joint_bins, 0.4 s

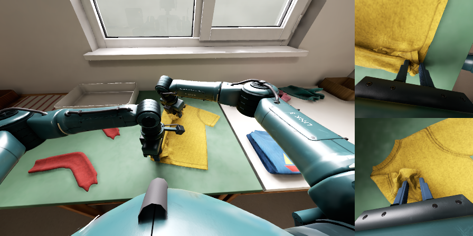R joints 85 11 -93 69 -115 90 -75, 583 -77 24, 26 -26 -93, -71 -70 0, 29. L joints 80 23 -89 113 81 -90 -15, 359 29 20, 0 0 -100, -97 25 0, 27. Torso joints 283. Base. Head -8 43. Camera 111 -12 436, 73 -10 -68, -14 -99 0

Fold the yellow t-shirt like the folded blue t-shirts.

129 130 128 132 128 129 129 68 128 128 129 129 129 127 129 64 128 128 128 128 128 128
